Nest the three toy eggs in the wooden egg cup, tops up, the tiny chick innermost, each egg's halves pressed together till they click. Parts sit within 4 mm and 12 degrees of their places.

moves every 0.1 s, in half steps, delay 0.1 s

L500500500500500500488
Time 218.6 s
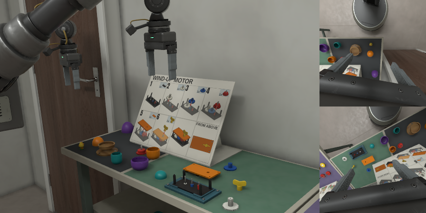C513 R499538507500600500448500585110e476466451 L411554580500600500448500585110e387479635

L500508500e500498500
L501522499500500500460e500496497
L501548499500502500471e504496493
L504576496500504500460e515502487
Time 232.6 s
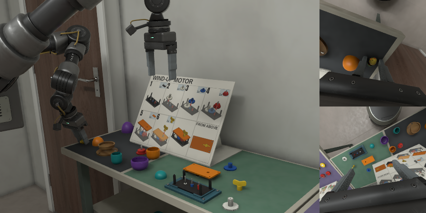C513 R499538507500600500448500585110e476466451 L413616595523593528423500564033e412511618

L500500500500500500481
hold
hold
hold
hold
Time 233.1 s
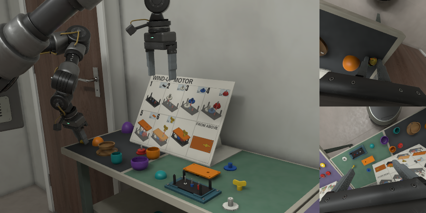C513 R499538507500600500448500585110e476466451 L413616595523593528423500564023e412511618

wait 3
L499500501500500500515
L499500501500500500506
hold
hold
L500500497
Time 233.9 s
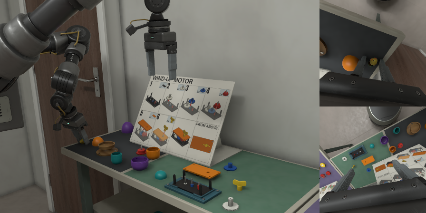C513 R499538507500600500448500585110e476466451 L412616595523593528423500564038e412511619

L497500494
L496500493500500500485e510496482
Le507496487
hold
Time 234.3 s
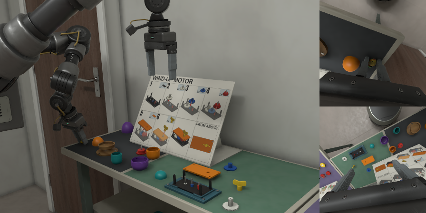C513 R499538507500600500448500585110e476466451 L412616594523593528423500564018e413511617

hold
hold
hold
hold
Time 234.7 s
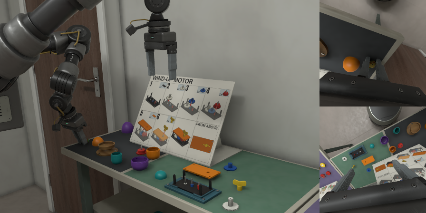C513 R499538507500600500448500585110e476466451 L412616594523593528423500564018e413511616

L500488500
L499476499
L500474497499496501500
L499482493497492506500
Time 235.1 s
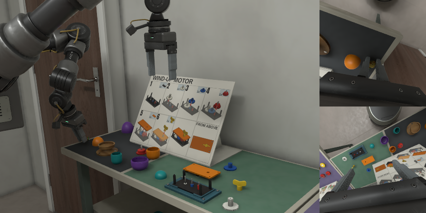C513 R499538507500600500448500585110e476466451 L412614594523593528423500564018e413508616

L499492493492484511500
L496498496486476517500
L493500496482470519500
L493500496480470520500
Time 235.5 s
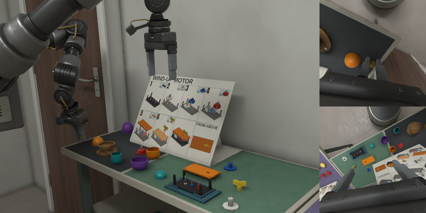C513 R499538507500600500448500585110e476466451 L411611593512596524416497554018e410505620

L496500493480470517500
L497500492479470516500
L497500492479470516500
L496498493479470516500
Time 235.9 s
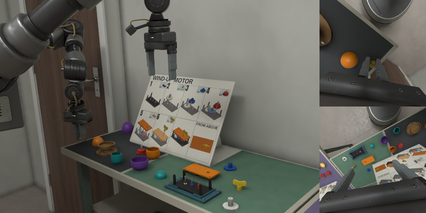C513 R499538507500600500448500585110e476466451 L410611591496599512407492536018e404504629

L496498493478470514500
L496500493476470513500
L497500492476470513500
L498498490476470510500e465510533
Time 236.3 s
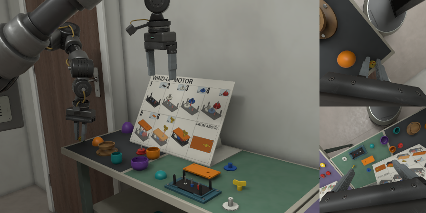C513 R499538507500600500448500585110e476466451 L410611590486599494402487518018e397506637

L498498490476470510500e462514536
L500498492475470509500
L500498492475470509500
L500498492473470507500
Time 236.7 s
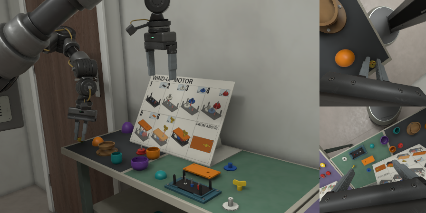C513 R499538507500600500448500585110e476466451 L410611588482595475402481500018e390510644

L501498490475472506500
L503498491473470505500
L503496491475470503500
L503496491473470502500
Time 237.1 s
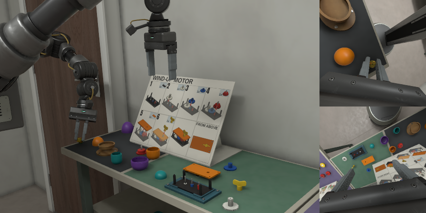C513 R499538507500600500448500585110e476466451 L410610586485588455404475484018e380515651

L504496490473470502500
L506496491473470502500
L506496491473470499500
L504496493475470497500
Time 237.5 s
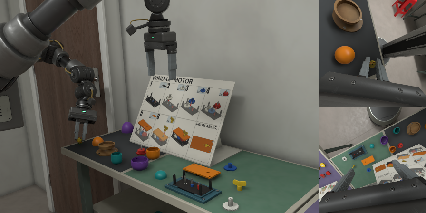C513 R499538507500600500448500585110e476466451 L411609584495578438410470469018e369522657

L506496494473470496500
L506494494473470496500
L507496496473470493500
L507494496476470493500
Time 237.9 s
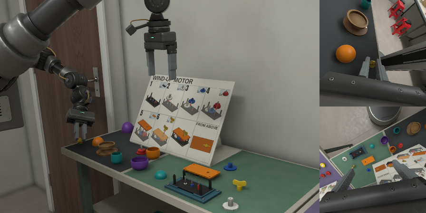C513 R499538507500600500448500585110e476466451 L412609583511566425417465457018e357530661

L507494496476472493500
L506494497480478495500
L504498499487486496500
hold
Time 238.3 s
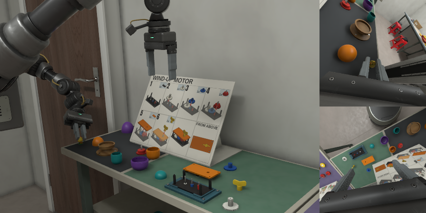C513 R499538507500600500448500585110e476466451 L413608582525554420423462449018e345537662

hold
hold
hold
L497504500
L499510499
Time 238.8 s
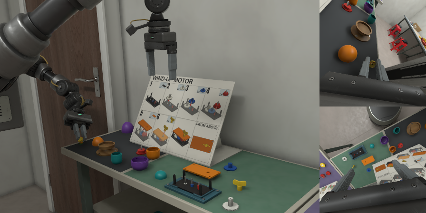C513 R499538507500600500448500585110e476466451 L414608582528552420424461448018e344538662

L500514500e507504499
L500516500e507504499
L500514500e504504499
L499512499500500500518e504504499
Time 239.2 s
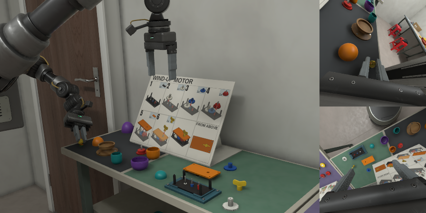C513 R499538507500600500448500585110e476466451 L413610582528553420424461448018e345539662

hold
L500504500
hold
L501498501
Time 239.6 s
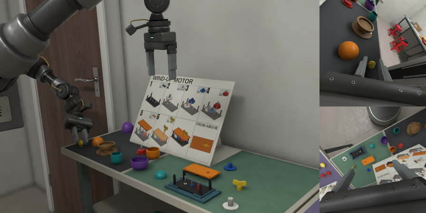C513 R499538507500600500448500585110e476466451 L413612582528552420424461448030e345539662

L501486507
L502474513
L503464514
L504460513503502500500
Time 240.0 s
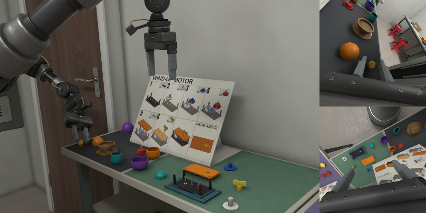C513 R499538507500600500448500585110e476466451 L414609583528552420424461448036e345538662

L501470507511510503500
L497484500521520504500
L494494497528528505500
L494496497531528505500
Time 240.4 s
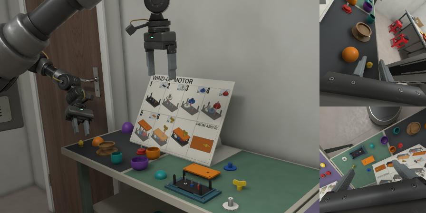C513 R499538507500600500448500585110e476466451 L414604585522558422421464451036e347532663

L494496497531530503500
L494496497531530503500
L494496497533528501500
L497496497531528500500
